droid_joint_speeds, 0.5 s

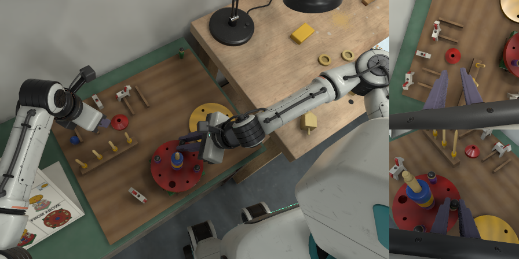R joints 96 10 -104 110 63 -51 53, 403 144 85, 29 50 -82, 87 -50 0, 18. L joints 110 64 -106 91 104 -78 -23, 518 352 153, 17 -19 -97, -74 -67 0, 28. Torso joints 339. Base. Camera 177 234 871, 31 -17 -94, -31 -95 7

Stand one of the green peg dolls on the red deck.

[-0.03, 0.00, -0.02, -0.01, -0.04, 0.01, 0.01, 0.92, 0.00, 0.00, 0.00, 0.00, 0.00, 0.00, 0.00, 0.78, 0.000, 0.000, 0.000, 0.000]
